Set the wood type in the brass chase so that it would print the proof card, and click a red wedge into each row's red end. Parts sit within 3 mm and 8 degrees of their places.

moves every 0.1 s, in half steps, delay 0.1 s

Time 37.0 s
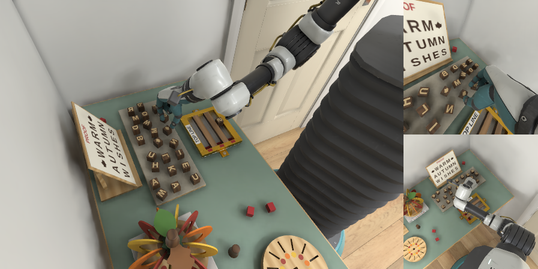C551 R486633370488598487425500566015t515526624i515568625m507544574r490540565l479539559e576589407

hold
hold
R504498499
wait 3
R499508496
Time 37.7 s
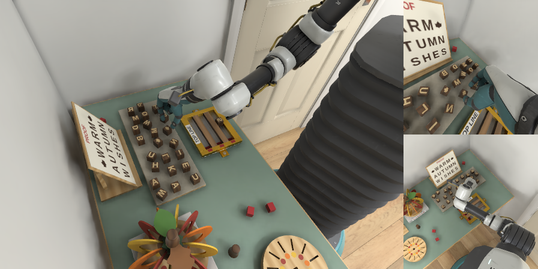C551 R486633370488598487425500566015t515526624i515568625m507544574r490540565l479539559e576589407

R499518494
R499522494500498498500
R500520498
R500514500500500500500
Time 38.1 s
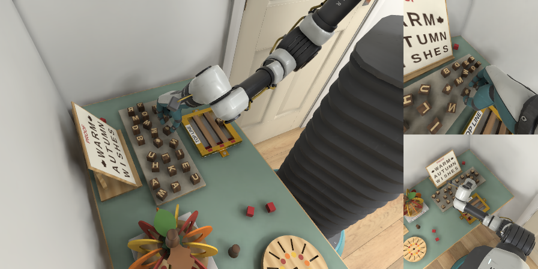C551 R485637369489599487424501566015t515526624i515568625m507544574r490540565l479539559e577589405

R502508500
hold
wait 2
R500498498t500505500i500496500
R500500500
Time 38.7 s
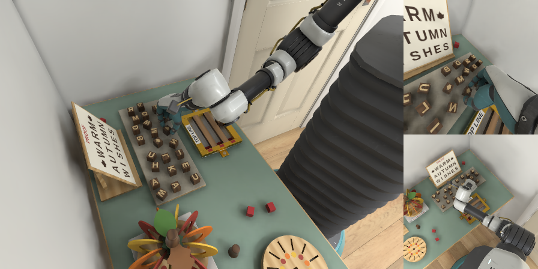C551 R485639369489598487425500566015t515526624i515568625m507544574r490540565l479539559e577589405

Rt500505500
R502498500t500504500i500496500
Rt500504500i500496500
Rt500501500i500501500
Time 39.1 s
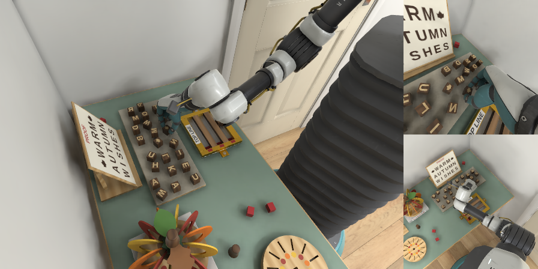C551 R485640369489598487425500566008t515531625i515564625m507544574r490540565l479539559e577589405

Rt501505498i501497499m500500499
R502490498t501509497i501492498m500500497r500501498l500500498
R502478498t501512496i502488496r500500497
R502466500t501510497m500500497l501500497
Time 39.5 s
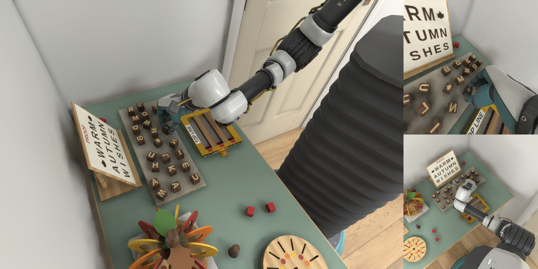C551 R485639369489599487425500566006t515533624i515564625m507544573r490540565l479539559e577589405

R502458500t501511497i502488497m500500497r500500497
R502460500500492500500m500500497r500500497l501501498
R504470501500476500500i501489497m500500497l500500498
R507482507500458500500m500500497r500500497l500500498
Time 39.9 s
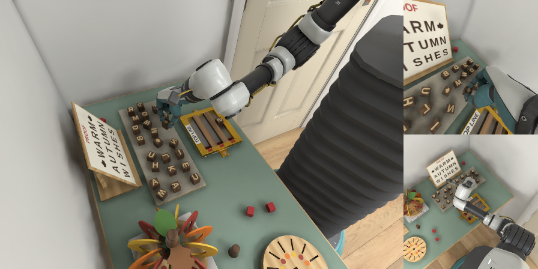C551 R485632369489598486423500564006t515533624i516563625m507544569r490540561l479540556e576588407

R510490508500440500500
R510496508500430500500m500500497r500501497l500501498
R509496506500428500500
R509496506500428500500m500500497l500501498
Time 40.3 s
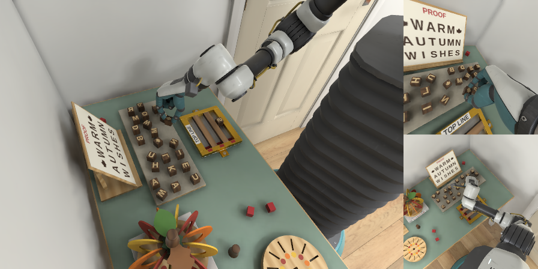C551 R487630370495599484405500530006t515533624i515562625m507544566r490540558l479540553e576584423

R509496506498428500500
R509498506498428500500m500501498r500501499l500501499
R509496504498428500500
R509496504500430500500
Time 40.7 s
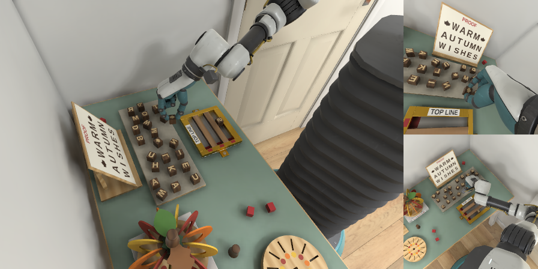C551 R489630372504599483402500478006t515533624i515562625m507544563r490541557l478541552e570571441

R507498505500432500500r499502499
R507498505500434500500
R507496505500438500500
R509496504500440500500
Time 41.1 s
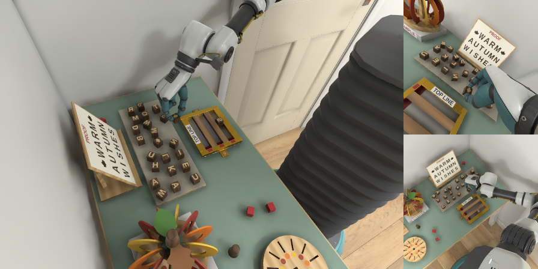C551 R491630373511599487425500434006t515533624i515562625m507545563r490543556l478542551e561558448

R509496504500436498500
R511496504500434498500
R511496502500432500500
R513496501500428500500
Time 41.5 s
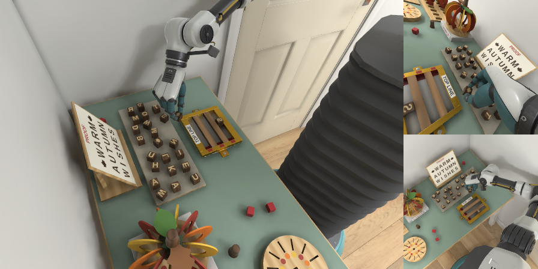C551 R493630375516599494461500408006t515533624i515562625m507545563r490543556l478542551e553553445

R515496501500426498500
R515496503500426498500
R518500509500428500500
R523502514500430500500
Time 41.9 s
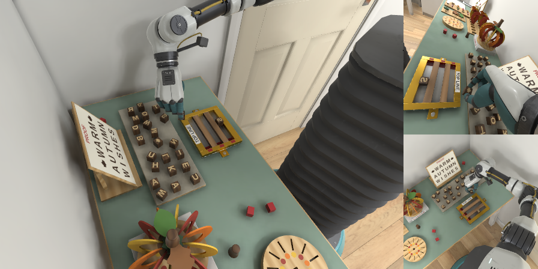C551 R495630376517598502512500401006t515533624i515562625m507545563r490543556l478542551e549560434

R533510520502450500500
R540516526
R533516524
R517510511
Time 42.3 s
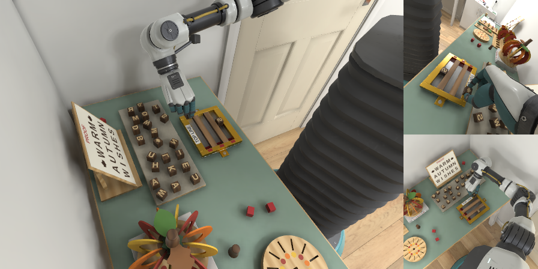C551 R501632380516598508546500411006t515533624i515562625m507545563r490543556l478542551e549564429

R504504501500500500500
hold
hold
hold
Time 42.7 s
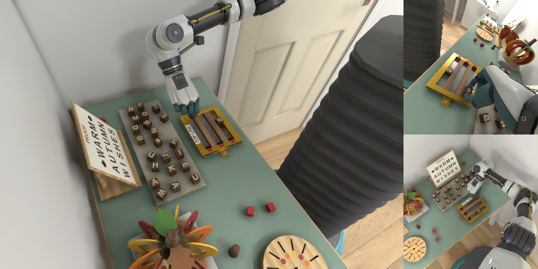C551 R503634382516598508546500411006t515533624i515562625m507545563r490543556l478542551e550563431

hold
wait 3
R500498500498500500500
R498500500493500497500
R498504500493502495500
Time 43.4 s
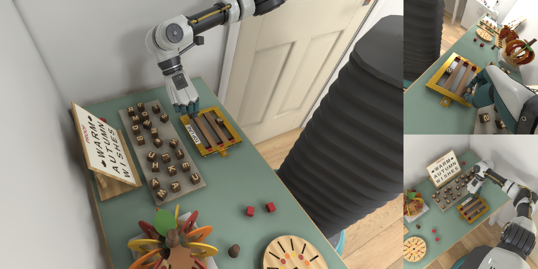C551 R503634382516598508546499411006t515533624i515562625m507545563r490543556l478542551e550563430

R500508500
R502508500
R502508500
R502508498
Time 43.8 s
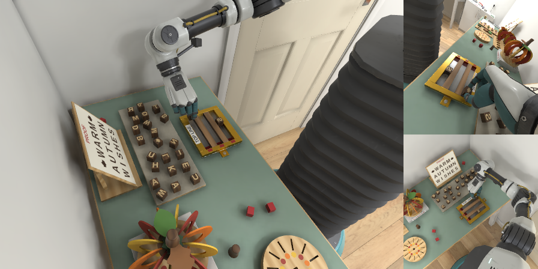C551 R502636382518598504545496411006t515533624i515562625m507545563r490543556l478542551e549564428

R502508498
R502508500
R502510500
R502510500
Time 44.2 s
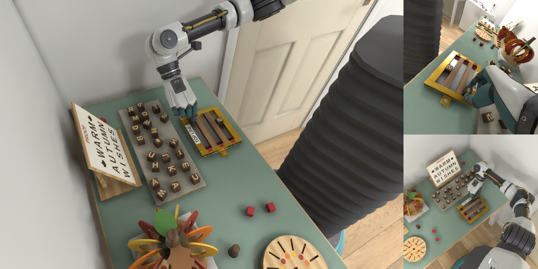C551 R502639382518598504545496411006t515533624i515562625m507545563r490543556l478542551e549566427

R502506500
hold
hold
Rt500508498i501491498
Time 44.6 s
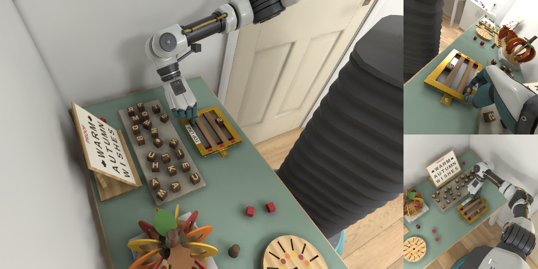C551 R502640382518598504545496411006t515533624i515563625m507545563r490543556l478542551e550567425

R502502500t500503499i500497499
Rt500499500i500501500
Rt500496500i500503500
Rt500495500i500503499
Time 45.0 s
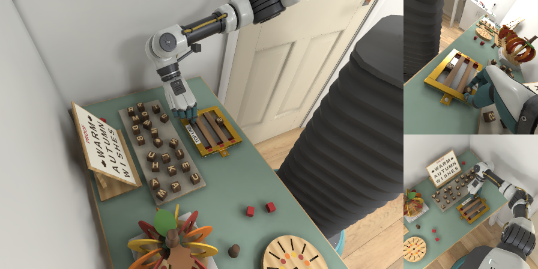C551 R502640382518598504545496411007t516533624i515565626m507545563r490543556l478542551e550567425

Ri500502500
Rt499495501
Rt499494501i500499500
R504494499i500499500
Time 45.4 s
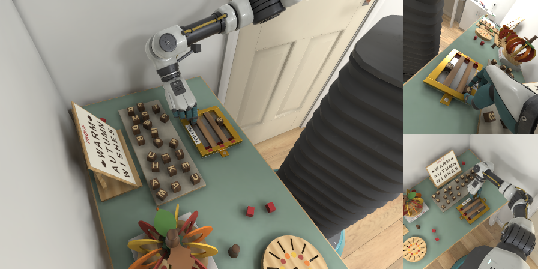C551 R502640382518598504545496411010t516532623i515568626m507545563r490543556l478542551e550567425

R504480499t499493502
R501466487502500502500t499495501m500500501
R499458464505498505500t500499500m500499505r500499502l500500503
R496462433504498509500i500501500m500498507r500498506l500499504
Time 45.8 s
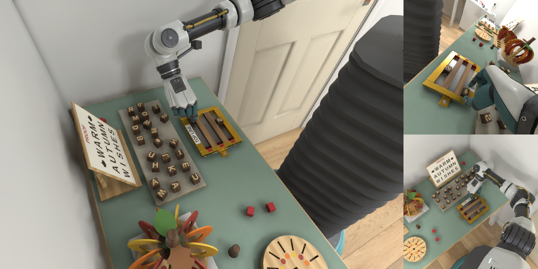C551 R502636380517598505545497411016t515525625i515567625m507545563r490543556l478542551e549565427

R492474404500500510500m499499507r500499504l501497504
R489484386498500509500r500499506l501498505
R488492382496498509500m499501504r500499505l500500503
R488496384496498509500m500500502l500500503
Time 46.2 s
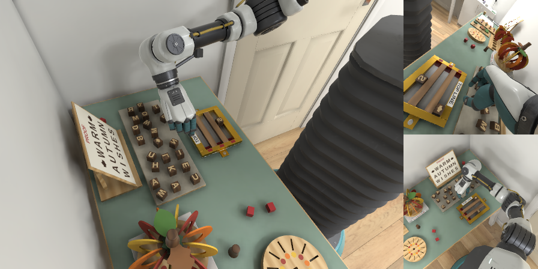C551 R500632360510599505546500411015t515526624i515568626m506543571r490541562l478539557e550571417

R488498384496500509500m500500502r500500502
R488498384496500509500m500500502r500500501
R489496388494498511500l501500501
R492496400496498509500
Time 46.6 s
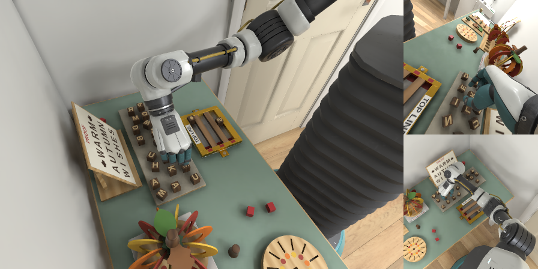C551 R496632336504600502547500412015t515526624i515568626m506543573r490540566l478539559e550575394

R494498424497500507500
R497500454497500505500
R500502482
R502502498
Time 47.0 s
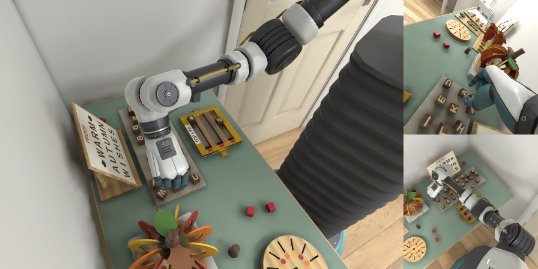C551 R495633321500600500548500412015t515526624i515568626m506543574r490540566l479539560e549573378

hold
hold
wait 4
R502494502
hold
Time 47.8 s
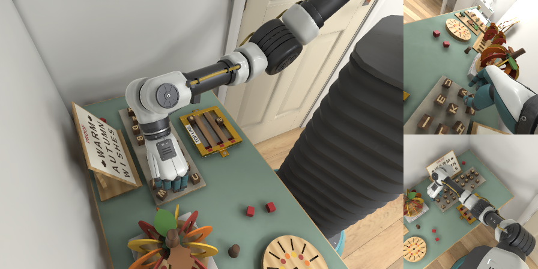C551 R495633321500600500547500412015t515526624i515568626m506543574r490540566l479539560e549573378

R504496501
hold
hold
R502506500
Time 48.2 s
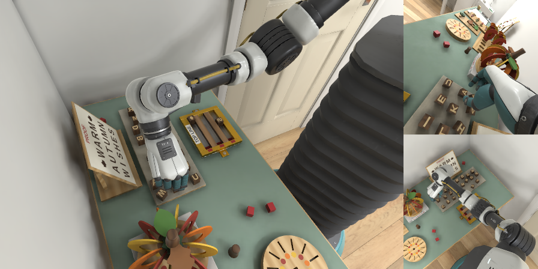C551 R495633322500600500547500412015t515526624i515568626m506543574r490540566l479539560e550573378

R502516500
R502522500
R504520499
R504514501
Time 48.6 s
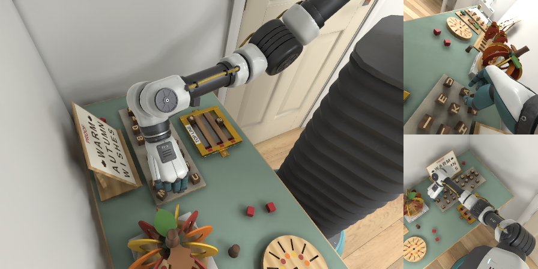C551 R495636321500600500547500412015t515526624i515568626m506543574r490540566l479539560e549573377

R502508502
R502502500500502502500
R502498500
hold
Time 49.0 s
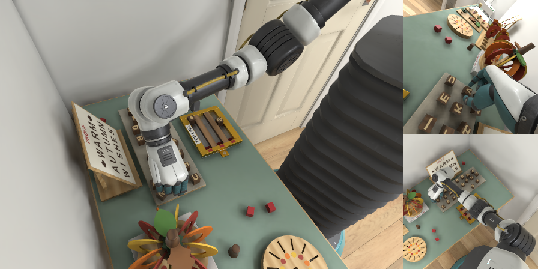C551 R495639321500600500547500412015t515526624i515568626m506543574r490540566l479539560e549572376

hold
Rt500504500i500495500
R502498502
Rt500504500i500494500
Rt500504500i501494500
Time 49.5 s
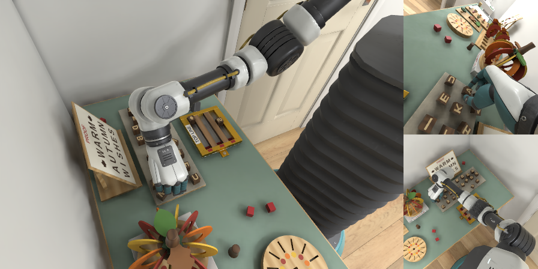C551 R495640322500600500547500412010t515529624i515564626m506543574r490540566l479539560e549572376

Rt500504500i501494500
R504496499t500501500i500497499
Rt500506498i500493497m500500499r500500499l500500499
R504490499t501511497i502489496m500500497r500500497l500500497
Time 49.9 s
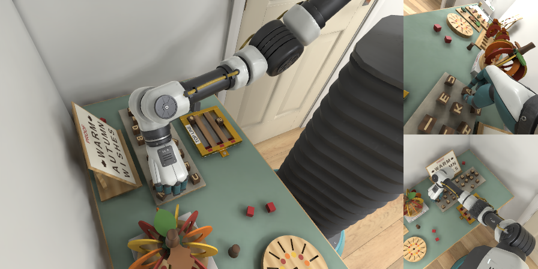C551 R495639321499600500547500412008t515529625i515561626m506544574r490540566l479539560e549572376

R502478502t501513496i502489496l501500497
R502466502t501513496i502489496m500500497r500500497
R504458501m500500497r500500497l501501498
R505458505500508500500m500500497l500500498
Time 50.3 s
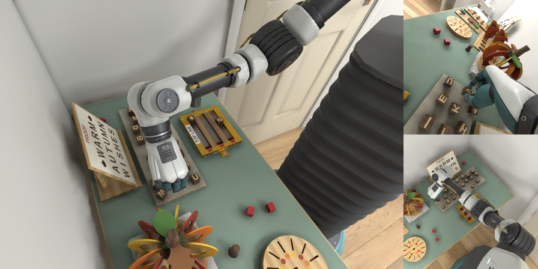C551 R495635322499600500547500412006t515531624i516561625m506544571r490540563l479539557e550573377

R506468517500524500500i501488497m500500497r500500497l500500498
R509482533500542500500m500500497r500500497l500500498
R513490544500560500500
R517496552500570500500t501511497i502487496m500500497r500501497l500501498
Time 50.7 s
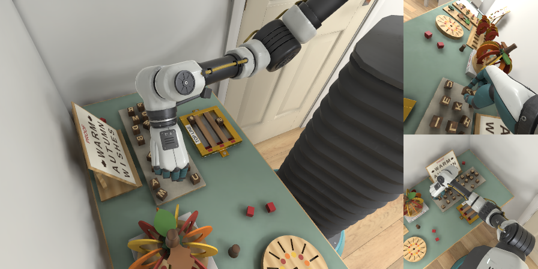C551 R496630326499600500527501404006t515531624i515561626m506544567r490540559l479540554e553578387

R517498552500572500500
R516496550500572500500m500500497l500501498
R516496548498572500500
R516498550498572500500m500501498r500501499l500501499
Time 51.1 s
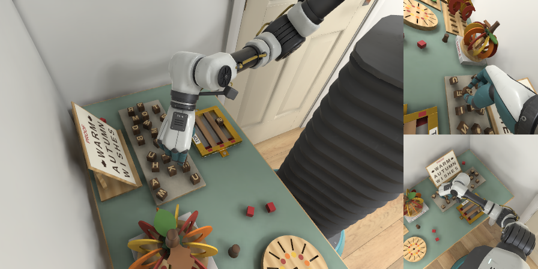C551 R499630337500600501475501403006t515531624i515561626m506544564r490541557l478541552e564583408

R516498550500572500500
R514498550500574500500
R514498550500574500500r499502499
R514498550502572500500
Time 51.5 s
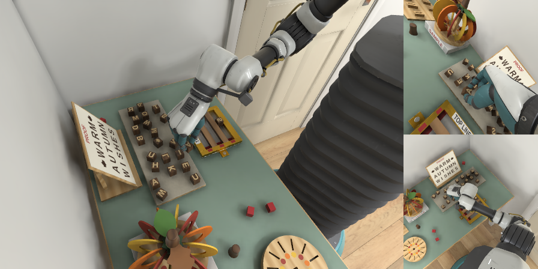C551 R502630348500600500429500429007t515531624i515561626m506545562r490542556l478542551e576585419

R514498550502572500500
R514500550502574500500
R514502550502574500500
R514500550502574500500
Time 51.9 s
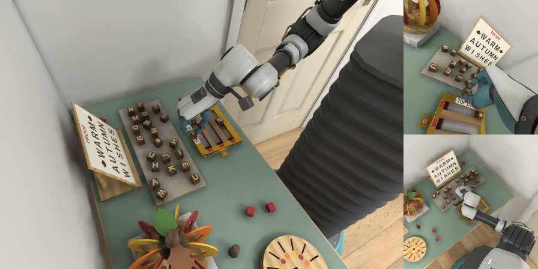C551 R504629359500600500403500474007t515531624i515561626m506545562r490543555l478542551e586588421

R514500550502574498500
R514500550502574498500
R512500551502574500500
R514500550502574500500
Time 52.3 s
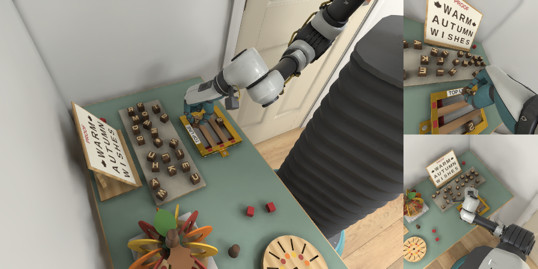C551 R507629370500600500404500526007t515531624i515561626m506545562r490543555l478542551e591589418

R514500550502574498500
R514502550502574498500
R514502550502572498500
R513508542502562498500
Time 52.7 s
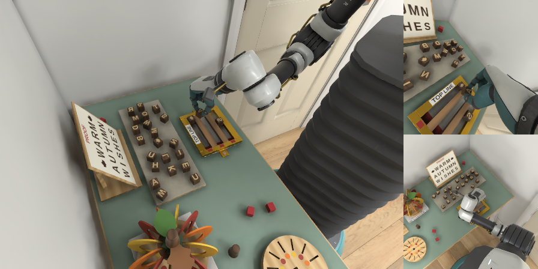C551 R510630381500600500430500571007t515531624i515561626m506545562r490543555l478542551e590590415

R508516531502548498500
R506518517502530498500
R504512507
R502506500
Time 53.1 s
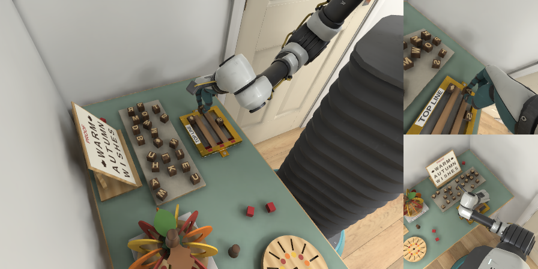C551 R511633387501600500454500589007t515531624i515561626m506545562r490543555l478542551e586589415

hold
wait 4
R499498496
hold
hold
